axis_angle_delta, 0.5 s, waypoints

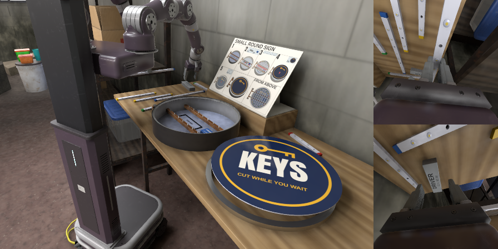R 625 -110 87, 26 33 -91, -78 63 1, 62. L 461 97 136, 27 -15 -95, 49 87 0, 17. Base. Camera -703 -829 530, 78 43 -46, 49 -87 2

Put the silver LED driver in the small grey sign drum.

right position: 4.1 3.5 -4.8; rotation: -0.51 -0.55 0.66 0.6
left position: 0.0 0.0 0.0; gripper: 0.0
base: 0.0 0.0 0.0
